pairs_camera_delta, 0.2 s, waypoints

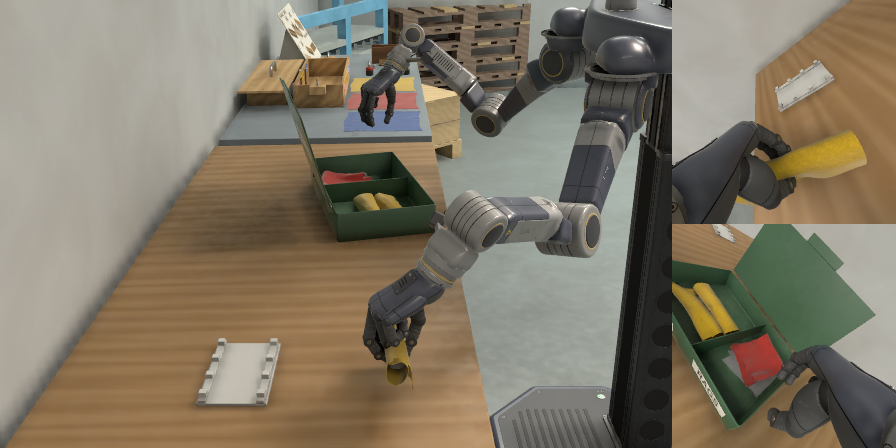R 115 -279 2069, -2 94 35, -82 19 -54, 39, tips 15 20 124, 23 74 125, 6 74 125, -10 40 66, -21 39 59. L 88 190 1159, 4 92 39, 99 -8 10, 14, tips 14 -31 123, 26 -60 126, 6 -59 125, -10 -43 56, -22 -42 51. Base. Camera 1542, -4 -92 -38

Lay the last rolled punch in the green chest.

R: position x=+0 y=+0 z=+0 rotation rx=-0.1 ry=+0.0 rz=+0.0 grip=-1 thumb thumb_x=+0 thumb_y=+0 thumb_z=+0 little little_x=+0 little_y=+0 little_z=+0 | L: position x=+0 y=-2 z=-2 grip=-13 thumb thumb_x=+5 thumb_y=-31 thumb_z=-13 index index_x=-5 index_y=+19 index_z=-8 middle middle_x=-1 middle_y=+16 middle_z=-8 ring ring_x=+0 ring_y=+0 ring_z=+0 little little_x=+1 little_y=+0 little_z=+0 | base forward=+0 left=+1 turn_left=+0.0
